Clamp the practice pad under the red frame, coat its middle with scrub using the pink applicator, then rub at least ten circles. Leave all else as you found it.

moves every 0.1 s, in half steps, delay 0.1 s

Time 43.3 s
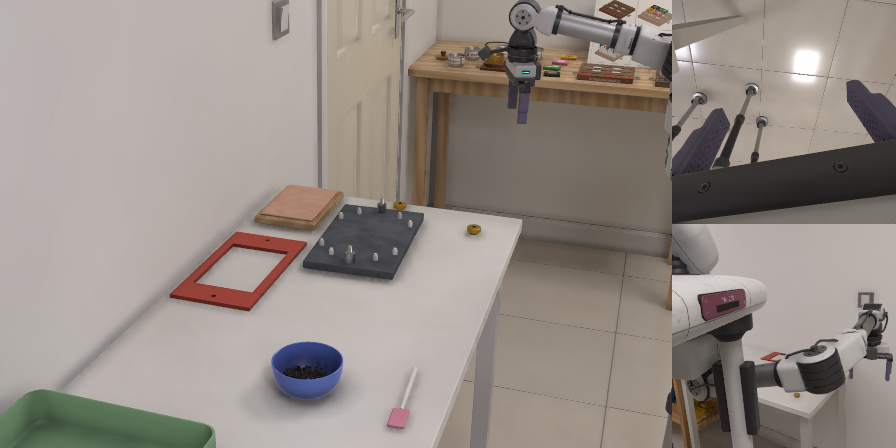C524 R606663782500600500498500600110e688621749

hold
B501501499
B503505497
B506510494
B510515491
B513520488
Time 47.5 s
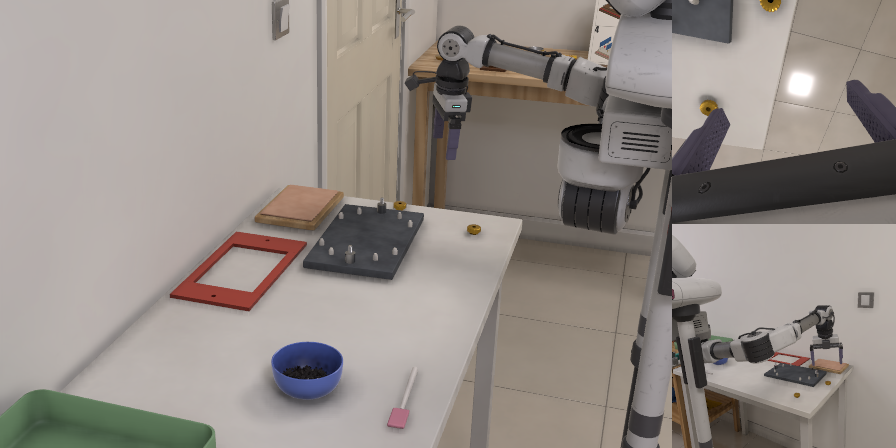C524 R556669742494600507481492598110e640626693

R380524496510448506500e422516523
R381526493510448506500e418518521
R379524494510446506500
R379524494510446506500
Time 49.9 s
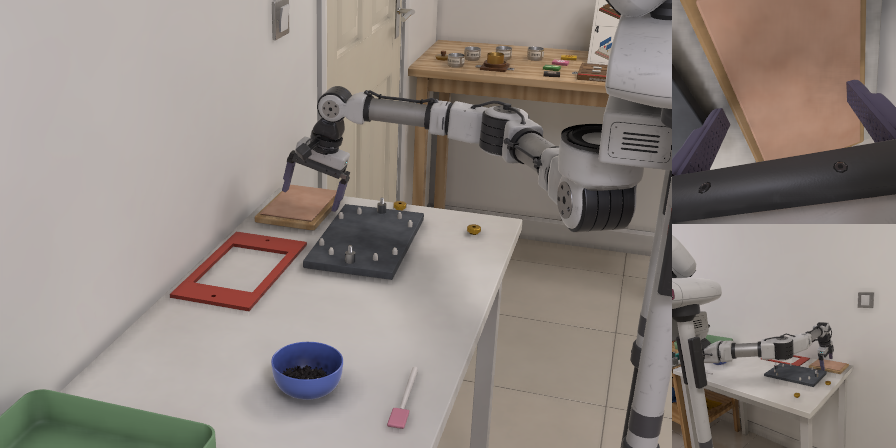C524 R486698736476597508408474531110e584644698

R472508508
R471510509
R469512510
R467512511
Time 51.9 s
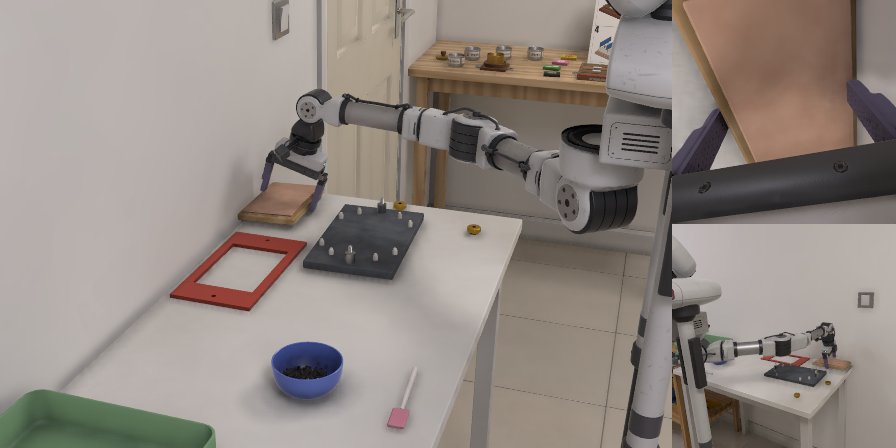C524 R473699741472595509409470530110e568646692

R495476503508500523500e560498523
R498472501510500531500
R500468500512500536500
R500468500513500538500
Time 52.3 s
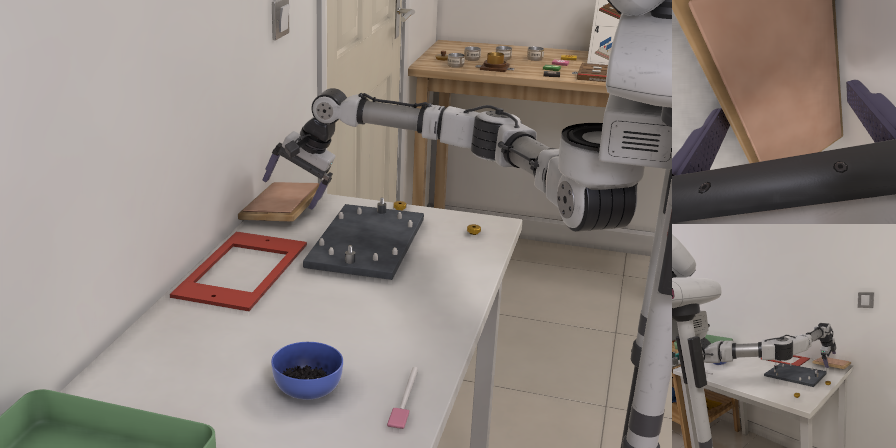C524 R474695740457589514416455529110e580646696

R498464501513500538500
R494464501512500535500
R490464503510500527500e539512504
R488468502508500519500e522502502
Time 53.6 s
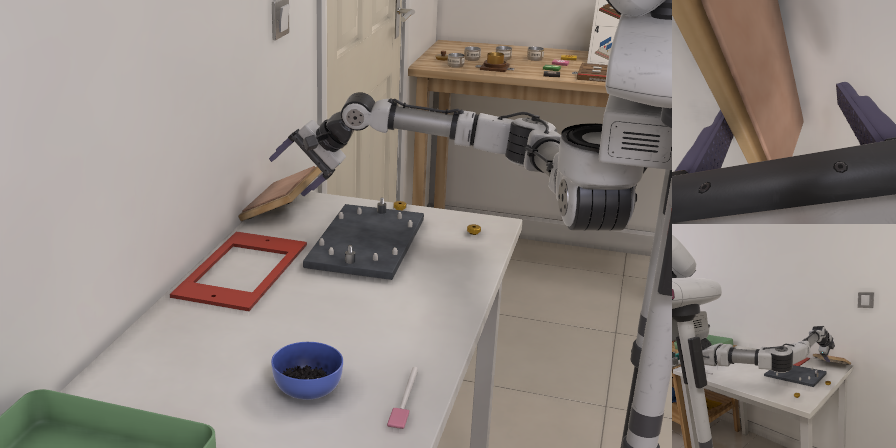C524 R473685740433571522433430523086e599650700

R494496501501500502460
R494494501501500502460
R494494501501500502460
R493494499501500502464
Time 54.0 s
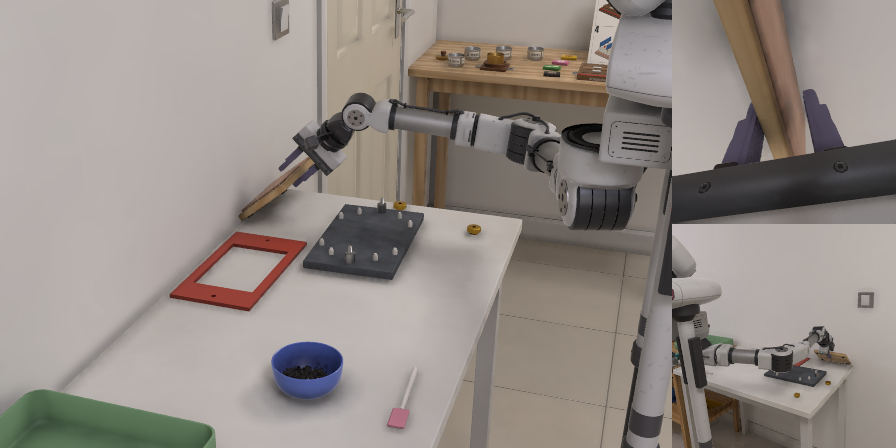C524 R474686741434571522432430523029e599651700

R491492500
hold
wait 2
R504476498
R510452497
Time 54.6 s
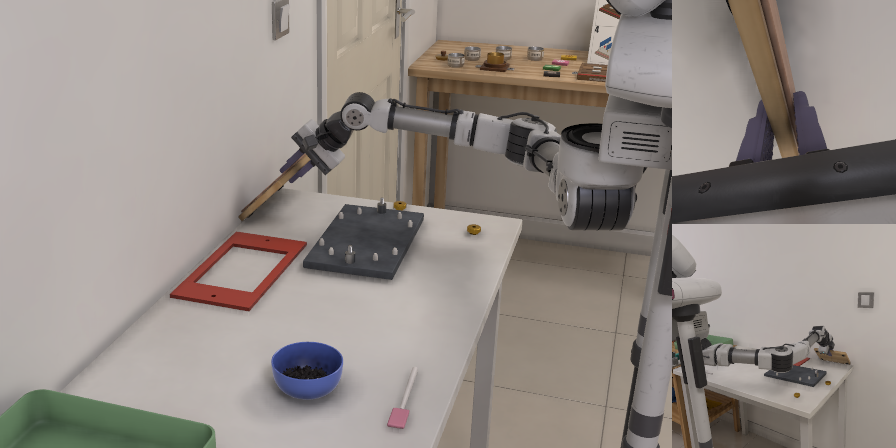C524 R473685740433571523433429522019e598651700

R513430495
R519426490
R530436480e534468505
R540446465499498503500e551472502
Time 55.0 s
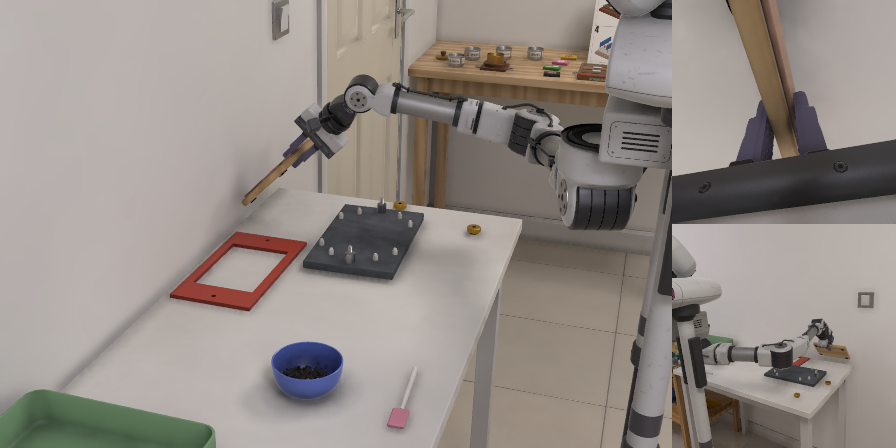C524 R476674739434571523432430523019e600645701

R553464447e566482501
R561478436501498502500e576494498
R566488431e577498496
R566486431501498502500e575496492
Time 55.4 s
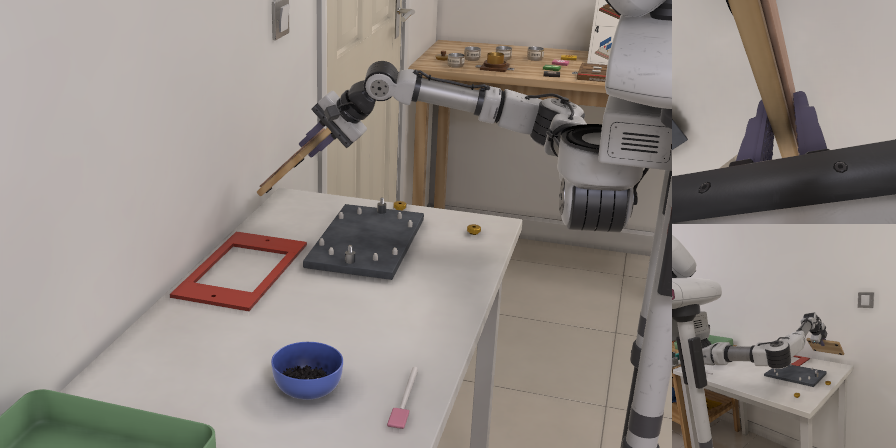C524 R486666729433571522433430522019e613641701

R566488429e571500489
R566488429500496500500e568498487
R566488429e569498484
R566488429e569496481
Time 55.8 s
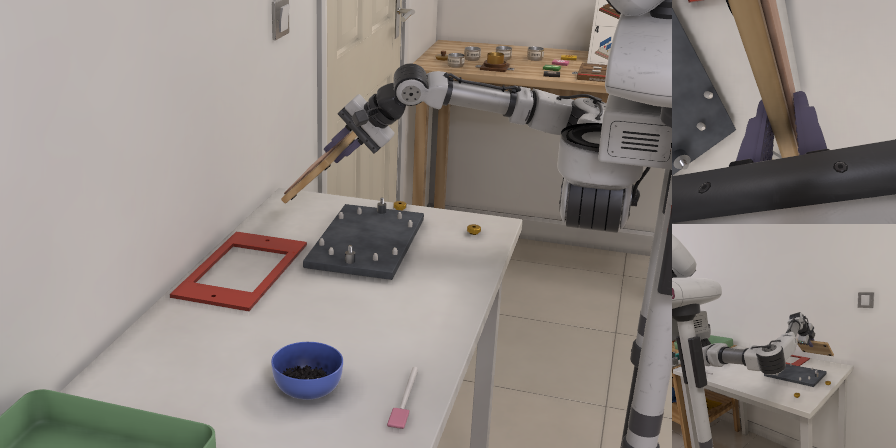C524 R500664715433571521432430521019e628640699

R567488430499498503500e567498478
R564488432e565500477
R553490442e552500479
R538490457501498502500
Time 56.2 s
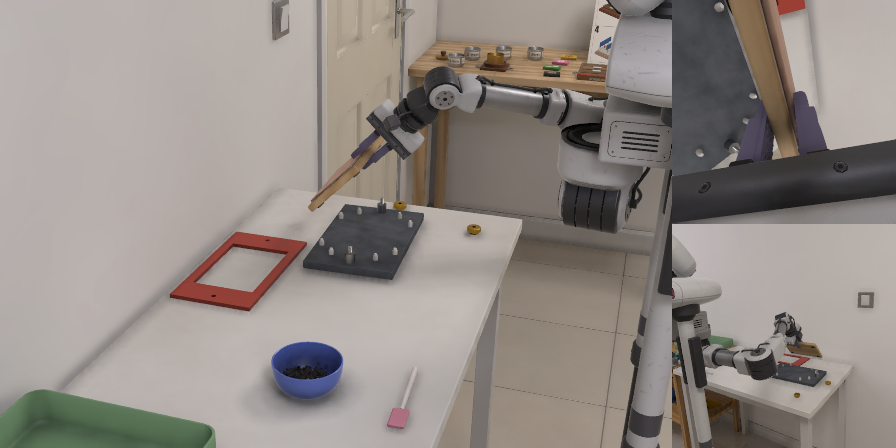C524 R514662700432571520432430521019e642639694

R522496477
hold
hold
R500496500
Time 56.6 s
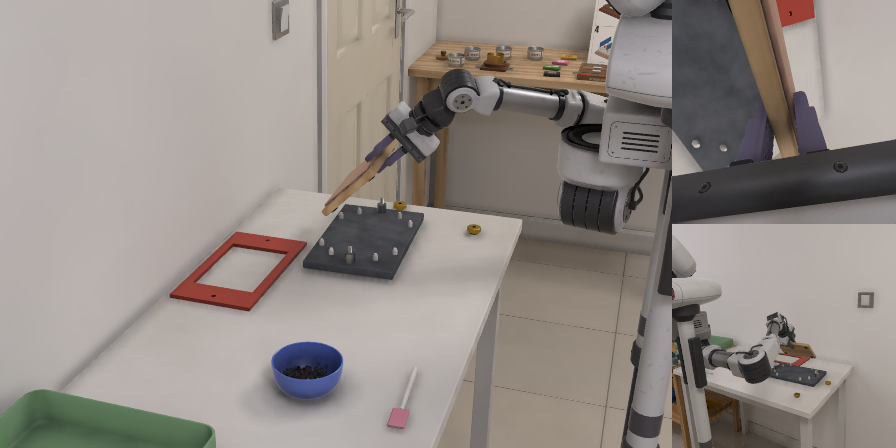C524 R519661694432571520432429520019e647639692

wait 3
R501496502
hold
R502496499
hold
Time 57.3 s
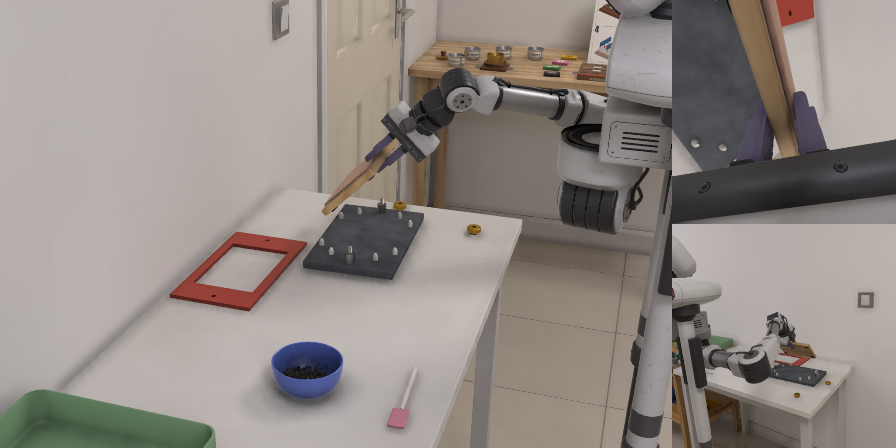C524 R519661694432571520432429520019e647639692

hold
R502520499
R504546498501500502500
R502560499
R499556498e507530496
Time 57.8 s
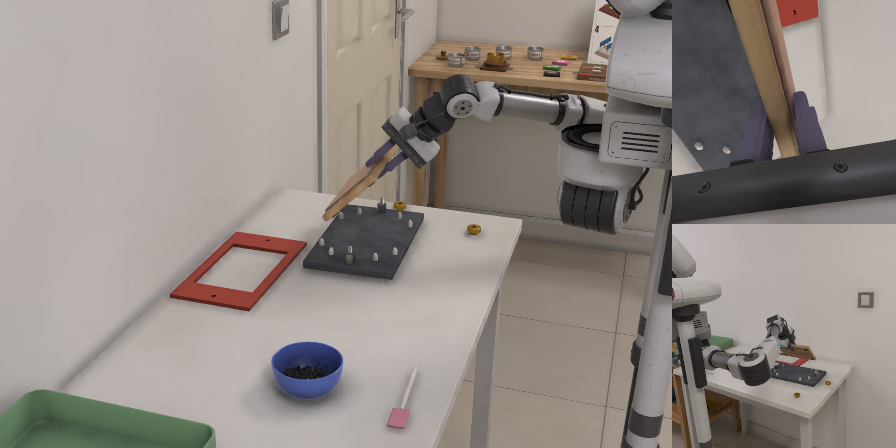C524 R519666694432571520432429520019e647643692

R499544498
R502534499
R500526500
R500524500500500500540
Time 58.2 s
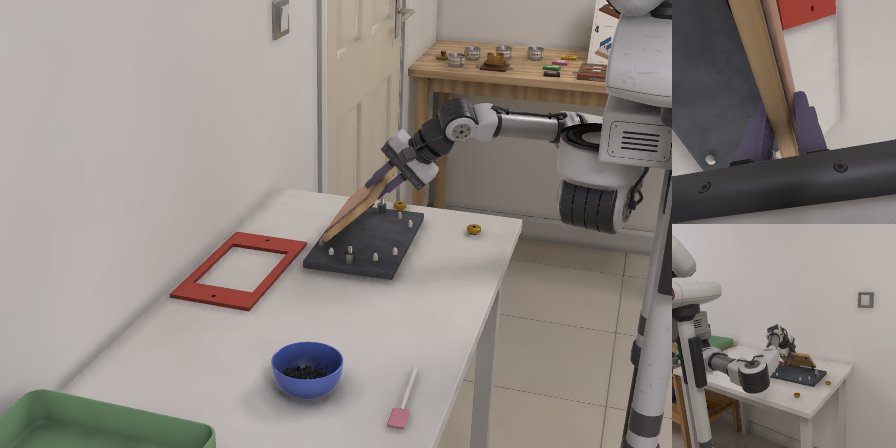C524 R519676694432570520432429520019e648648691

R500514500500500500540
R502504499500500500540
R502496499501500502540
R500498500501500502540
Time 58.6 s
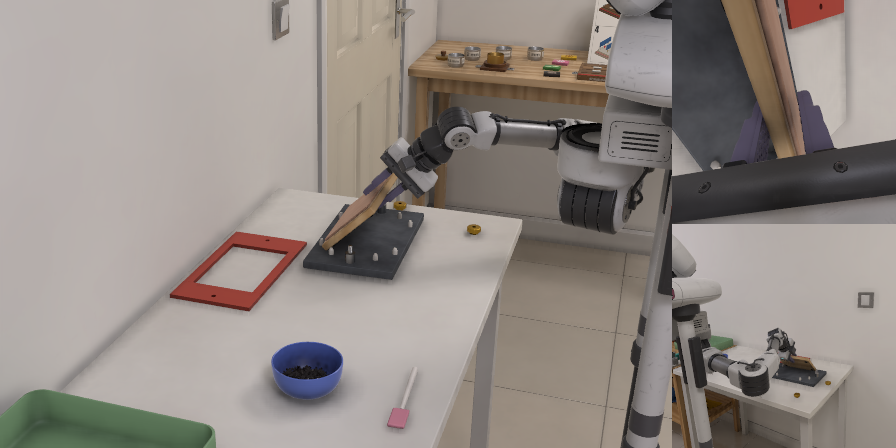C524 R519679694432571520432429520034e648650691

R500500500500500500532
hold
hold
R500502500
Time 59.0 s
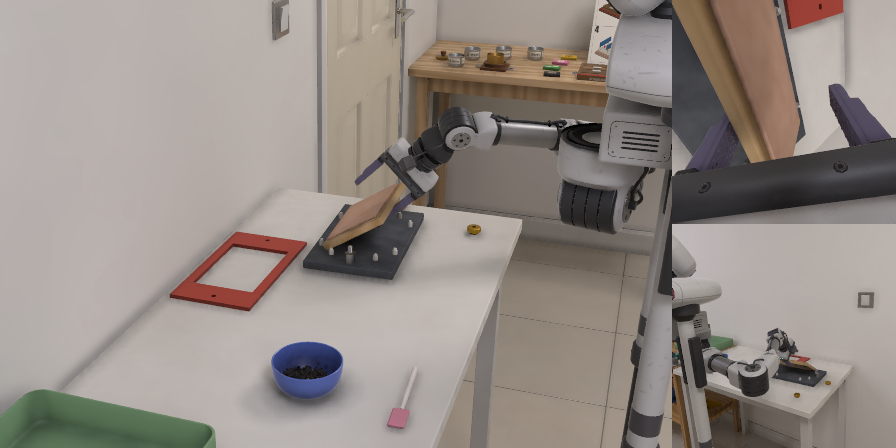C524 R519679694432570520432429520080e648650691

R506514499499500494500
R512528496495500487500
R512534496495500482500
R512536496495500482500
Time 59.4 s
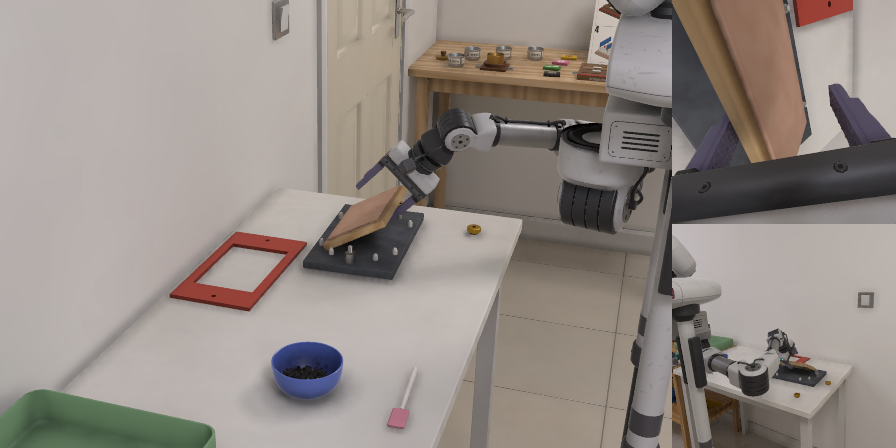C524 R520682694435574519429432521080e648650691

R506534499494500480500
R502530499492500477500
R497526499493500474500e457464521
R498522501494500476500
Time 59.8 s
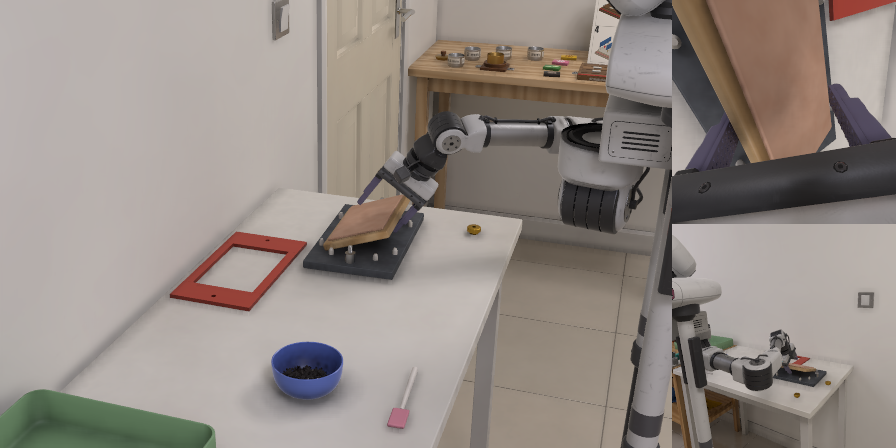C524 R522689693446583515420444523080e643647694

R496514502496500484500
R496508500497500490500
R500506500497500490500
R506506499497500490500
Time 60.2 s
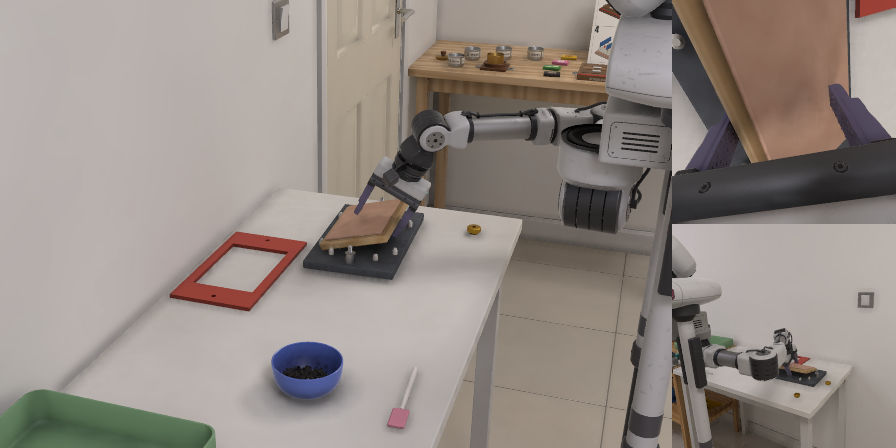C524 R521693693458590512414456525080e636642696

R510506497498500492500
R513504495499500494500
R513500495498500496500
R513498495
